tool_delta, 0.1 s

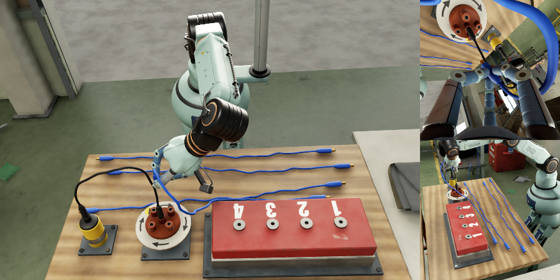R -168 664 569, -65 76 9, -76 -62 -22, 10, tips 0 -10 144, 14 6 145, -12 6 145. Base. Camera 960, -5 69 72, 100 7 0

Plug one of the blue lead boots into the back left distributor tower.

R517483522500499518491t500501500i477496487m522497487 B500500500
